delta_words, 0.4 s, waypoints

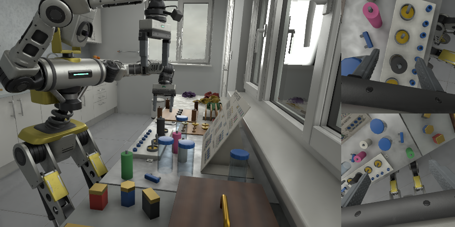R -48 20 749, 0 100 0, -49 0 -87, 110. L -31 249 1093, -6 90 -42, -99 1 15, 68. Base. Camera 420, 1 24 97, 100 -3 0

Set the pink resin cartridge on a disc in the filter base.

R right 1 L right 66 down 28 near 116 tipaway 0 close 1 B500500500
